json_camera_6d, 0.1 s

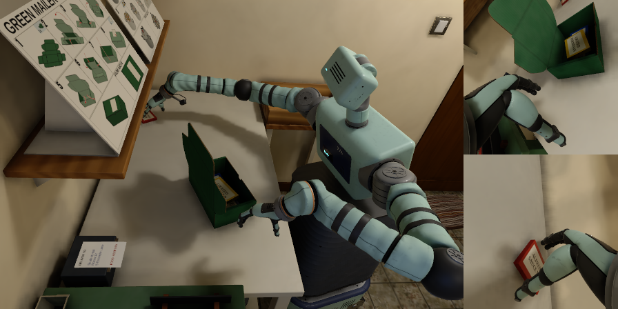R -359 -192 1420, -32 44 84, -81 32 -49, 81, tips 13 -11 103, 18 89 104, 4 90 105. L 76 201 856, -8 77 63, 94 26 -20, 81, tips 12 10 103, 17 -89 104, 3 -90 105. Base. Camera 824, 8 -77 -64
{"right": {"position": [-0.359, -0.192, 1.420], "rotation": [0.485, 0.836, -0.255, -0.812, 0.323, -0.486], "gripper": 0.081, "thumb": [0.013, -0.011, 0.103], "index": [0.018, 0.089, 0.104], "middle": [0.004, 0.090, 0.105]}, "left": {"position": [0.076, 0.201, 0.856], "rotation": [0.324, -0.580, 0.748, 0.943, 0.263, -0.204], "gripper": 0.081, "thumb": [0.012, 0.010, 0.103], "index": [0.017, -0.089, 0.104], "middle": [0.003, -0.090, 0.105]}, "base": [0.000, 0.000, 0.000]}

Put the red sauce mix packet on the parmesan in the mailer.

{"right": {"position": [-0.384, -0.189, 1.419], "rotation": [0.441, 0.885, -0.153, -0.812, 0.320, -0.488], "gripper": 0.081, "thumb": [0.013, -0.010, 0.103], "index": [0.018, 0.090, 0.104], "middle": [0.003, 0.090, 0.105]}, "left": {"position": [0.076, 0.201, 0.856], "rotation": [0.324, -0.581, 0.747, 0.943, 0.264, -0.204], "gripper": 0.081, "thumb": [0.012, 0.009, 0.103], "index": [0.017, -0.089, 0.104], "middle": [0.003, -0.090, 0.105]}, "base": [0.000, 0.000, 0.000]}
